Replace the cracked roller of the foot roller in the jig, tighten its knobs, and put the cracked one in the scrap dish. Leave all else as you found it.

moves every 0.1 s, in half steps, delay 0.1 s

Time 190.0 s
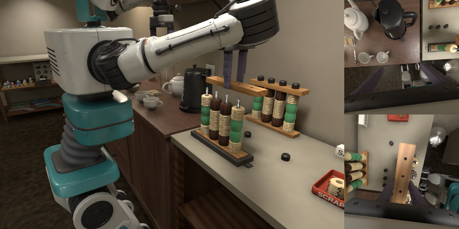C521 R554549443500600500413500451047e543495370 L490532513500600500556500417128e425480548

hold
hold
hold
R492500494
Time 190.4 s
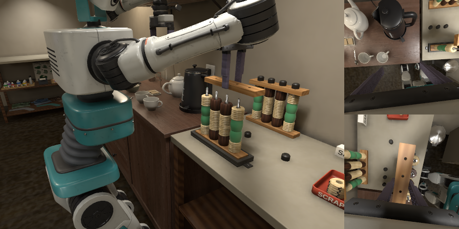C521 R554549444500600500413500451047e543495371 L490531513500600500556500417128e425480548

R482500490
R469500482
R462500478
R468504481
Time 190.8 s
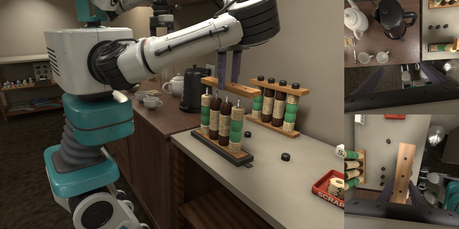C521 R549550441500600500413500451047e543495368 L490531513500600500556500417128e425480548

R478508488
R489512494
R496514499
R500512500
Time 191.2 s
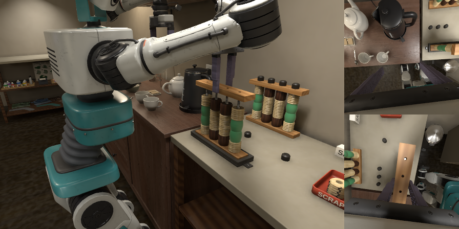C521 R545552439500600500413500451047e542496365 L490531513500600500556500417128e425480548

R500508500
R500504500
hold
hold
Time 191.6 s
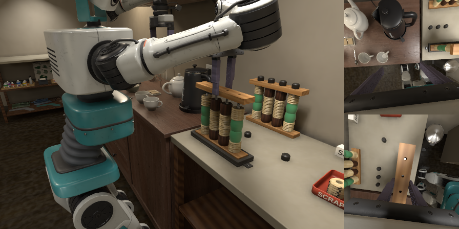C521 R545553439500600500413500451047e542497364 L490531513500600500556500417128e425480548

R500506500
R500512500
R500518500
R500520500
R500518500
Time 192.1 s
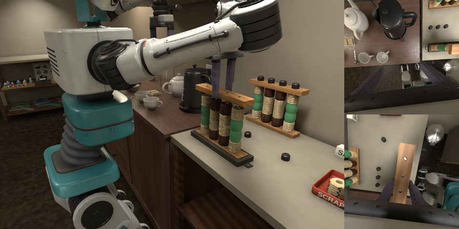C521 R545556439500600500413500451047e543498364 L490531513500600500556500417128e425480548

R500514500
hold
hold
hold
